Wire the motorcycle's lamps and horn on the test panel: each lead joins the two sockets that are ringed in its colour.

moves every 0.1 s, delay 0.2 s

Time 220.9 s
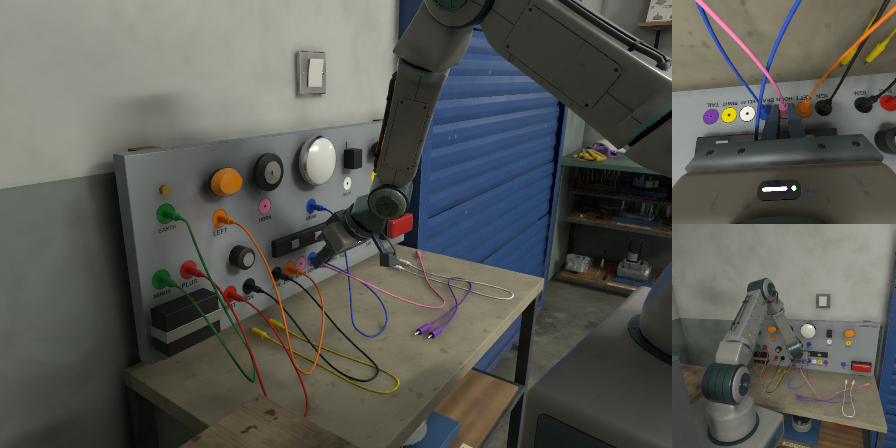C517 R490590480444570543439500421011e542473413

R492501506e496505502
R493500506e497504501
R494500505
R496500503
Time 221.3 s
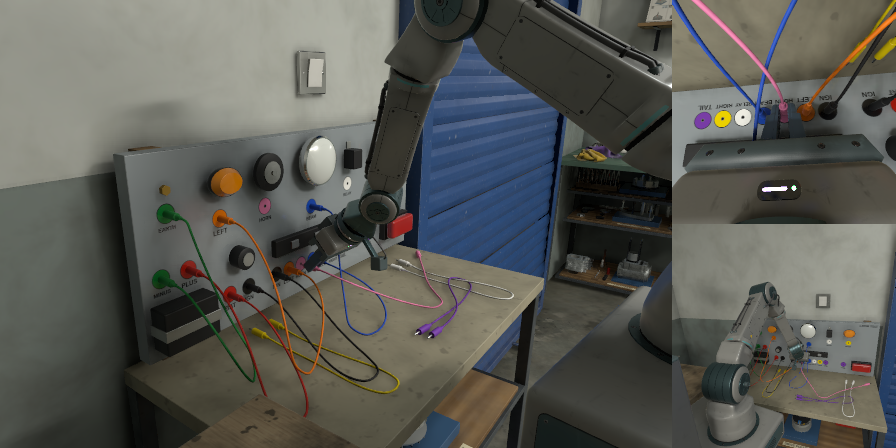C517 R486591482444570543439500421011e541476415

hold
R498500501
hold
hold
R495500504
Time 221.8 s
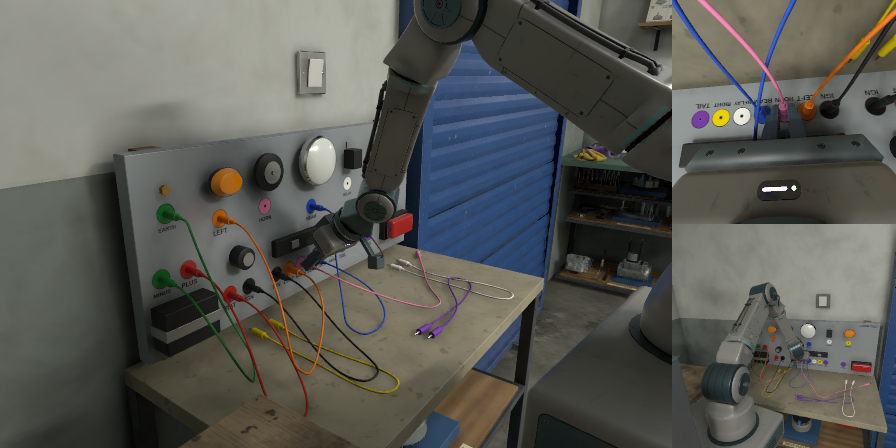C517 R486591483444571543439500421011e541476415

R492500506
R491500507
R490500508
R491500506
hold
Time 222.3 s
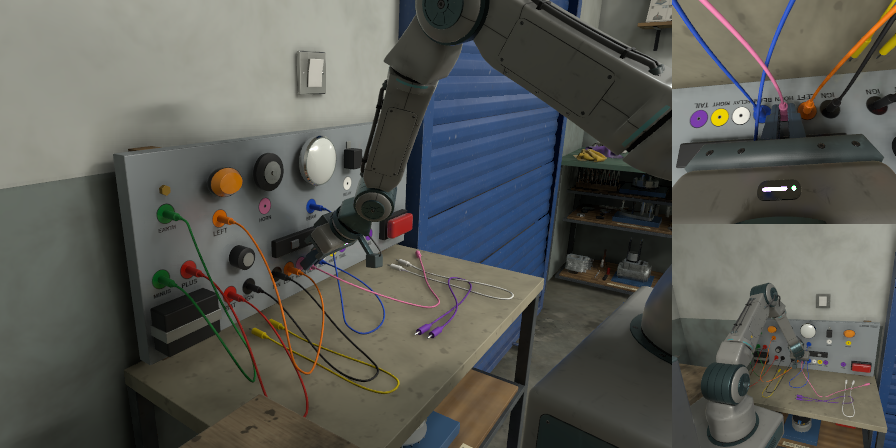C517 R484591484444571543439500421011e541477416

hold
R497500502
R501500499501500502500
R502500498
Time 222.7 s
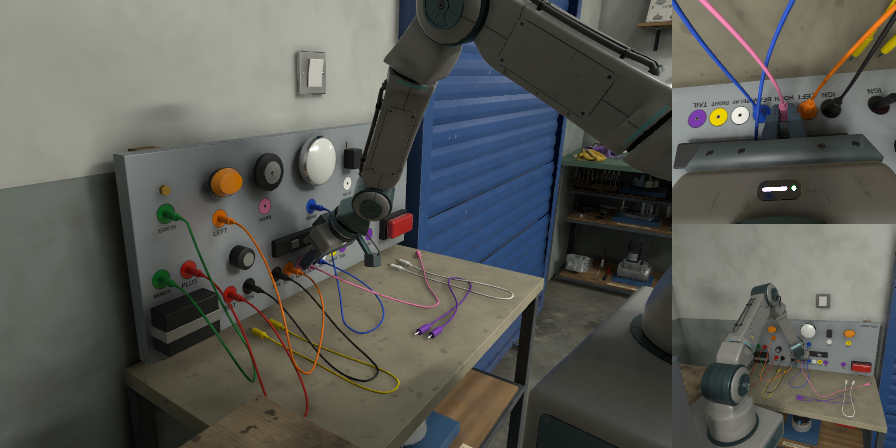C517 R484591484445571543439500421011e541477416

hold
hold
R501499499500500500512
hold
